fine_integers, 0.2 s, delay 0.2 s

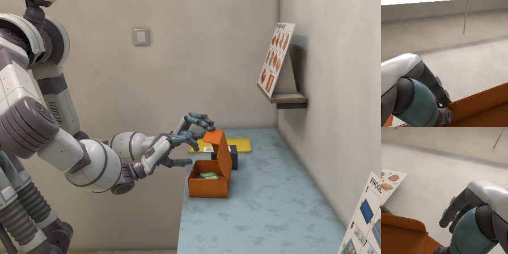R 641 -226 939, 91 32 -28, 33 -13 94, 37, tips 21 29 153, 30 87 154, 5 86 154. L 721 -27 964, 83 -55 -10, -8 5 -100, 0, tips 22 -49 153, 30 -66 155, 6 -66 153. Base. Camera 604 -1655 1388, 3 97 -24, 100 -4 -3
64100,-22575,93939,14259,15849,14077,3709,2094,2899,15276,3000,8657,15430,530,8640,15400,72099,-2681,96419,-9307,17131,-15574,0,2191,-4866,15259,2993,-6634,15467,644,-6601,15320,0,0,0

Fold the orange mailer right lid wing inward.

65078,-26325,91955,17236,17433,15716,3724,2106,2885,15278,2993,8615,15429,519,8634,15390,72132,-2695,96337,-9297,17138,-15545,0,2437,-7103,14386,2889,-4981,14742,582,-6149,15113,-1,-1,0
